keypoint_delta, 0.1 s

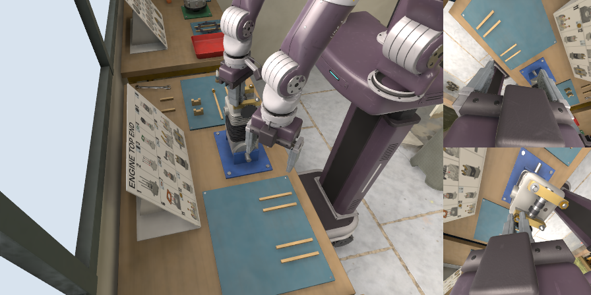R 32 518 645, 0 100 0, 65 0 76, 12. L 104 505 419, 0 100 0, -83 0 56, 94. Base. Camera 787, -2 75 66, 100 2 0

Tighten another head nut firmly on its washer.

R501500501493499514502500486 L500500500 B500500500
